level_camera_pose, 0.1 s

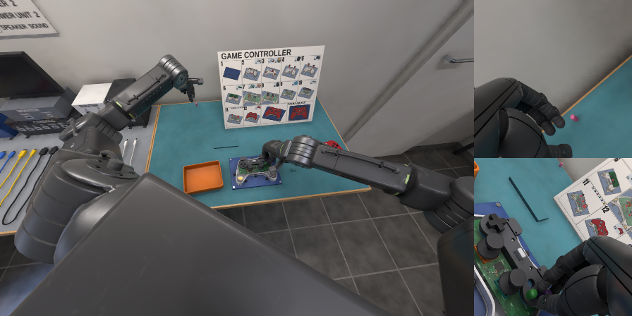R 118 513 304, 4 100 2, -46 0 89, 2, tips 13 32 105, 20 45 105, 6 48 105, -8 34 54, -18 33 49. L -202 463 594, 0 100 0, 12 0 -99, 17, tips 13 -24 104, 20 -54 105, 5 -54 105, -8 -34 56, -18 -33 50. Base. Head 29 59. Camera 566, 0 86 52, 100 0 0
R530628326504600502454500589002t500500500i500500500m500500500r500500500l500500500 L450616399500600500512500401017t500500500i500500500m500500500r500500500l500500500 B500500500 E500500

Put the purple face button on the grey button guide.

R529629326504600502454500589001t501503499i499498500m500498499l499500500 Lm500501500
